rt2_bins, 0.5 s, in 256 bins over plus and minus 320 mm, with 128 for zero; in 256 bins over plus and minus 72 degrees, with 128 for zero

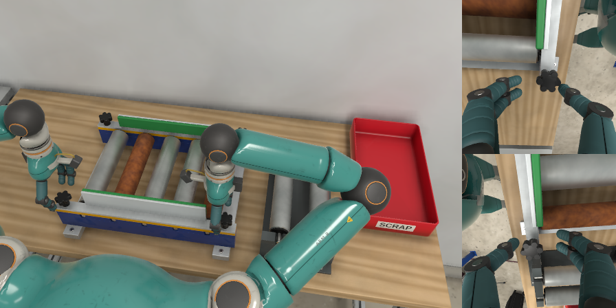R 317 -161 121, 1 1 -100, 100 -1 1, 60, tips 0 -41 146, 12 36 147, -12 36 147. L 317 221 121, 0 1 -100, -100 0 0, 58, tips 0 40 145, 12 -35 147, -12 -35 147. Base. Camera -211 -261 920, 66 10 -74, 15 -99 1

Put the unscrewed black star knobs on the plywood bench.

0 124 124 128 128 128 58 141 128 129 128 128 128 128 128 128 128 123 122 128 128 129 130 141 128 127 128 128 128 128 128 128 128 128 128 128
